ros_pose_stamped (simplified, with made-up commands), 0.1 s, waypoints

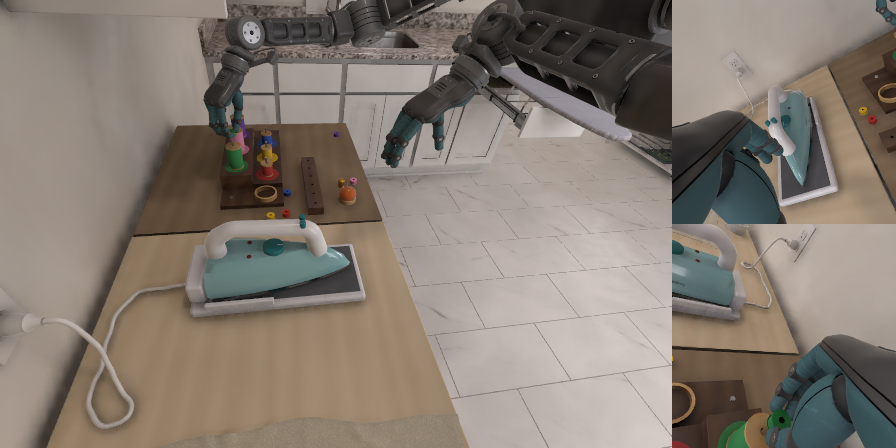R 672 -303 160, -1 0 -100, 82 57 0, 13, tips 15 32 123, 23 60 125, 7 61 124, -10 42 56. L 395 60 254, 0 0 -100, -100 0 0, 96, tips 15 12 123, 21 -106 124, 4 -106 125, -13 -107 122. Base. Camera 778 494 567, -34 -65 -68, -91 42 6
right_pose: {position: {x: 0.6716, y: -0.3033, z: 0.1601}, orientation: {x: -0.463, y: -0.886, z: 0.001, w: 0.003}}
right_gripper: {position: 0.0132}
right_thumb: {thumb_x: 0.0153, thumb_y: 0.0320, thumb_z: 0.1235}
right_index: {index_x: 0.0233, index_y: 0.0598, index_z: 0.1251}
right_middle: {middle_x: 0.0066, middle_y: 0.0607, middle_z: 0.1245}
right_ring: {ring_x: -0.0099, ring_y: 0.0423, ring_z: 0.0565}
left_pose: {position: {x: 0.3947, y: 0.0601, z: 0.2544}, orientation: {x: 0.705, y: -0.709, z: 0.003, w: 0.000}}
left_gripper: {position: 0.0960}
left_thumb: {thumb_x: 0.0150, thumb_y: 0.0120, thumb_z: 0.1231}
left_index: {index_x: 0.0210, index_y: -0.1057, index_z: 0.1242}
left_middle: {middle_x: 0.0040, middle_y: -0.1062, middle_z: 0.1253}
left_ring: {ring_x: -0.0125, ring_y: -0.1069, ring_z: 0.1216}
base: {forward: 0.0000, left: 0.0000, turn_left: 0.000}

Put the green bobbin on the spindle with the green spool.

right_pose: {position: {x: 0.6717, y: -0.3033, z: 0.1571}, orientation: {x: -0.464, y: -0.886, z: -0.001, w: 0.001}}
right_gripper: {position: 0.0002}
right_thumb: {thumb_x: 0.0162, thumb_y: 0.0392, thumb_z: 0.1215}
right_index: {index_x: 0.0224, index_y: 0.0559, index_z: 0.1232}
right_middle: {middle_x: 0.0064, middle_y: 0.0569, middle_z: 0.1230}
right_ring: {ring_x: -0.0098, ring_y: 0.0415, ring_z: 0.0570}
left_pose: {position: {x: 0.3951, y: 0.0602, z: 0.2545}, orientation: {x: 0.707, y: -0.707, z: 0.000, w: 0.000}}
base: {forward: 0.0000, left: 0.0000, turn_left: 0.001}
